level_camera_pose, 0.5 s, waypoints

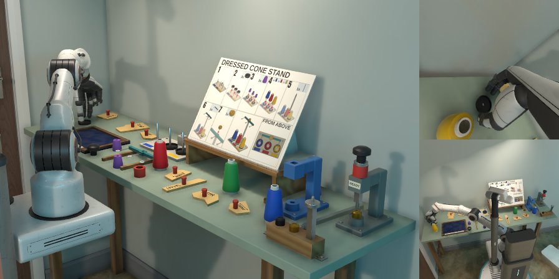R -535 655 2454, 0 100 -1, 3 1 100, 67, tips 21 22 177, 33 111 178, 9 111 178, -14 57 94, -31 55 85. Base. Camera 1490, 0 30 96, 100 0 0
R366664863500600499503501600067t500500500i500500500m500500500r500500500l500500500 B500500500

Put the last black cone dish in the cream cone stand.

R366668863500600499503501600068
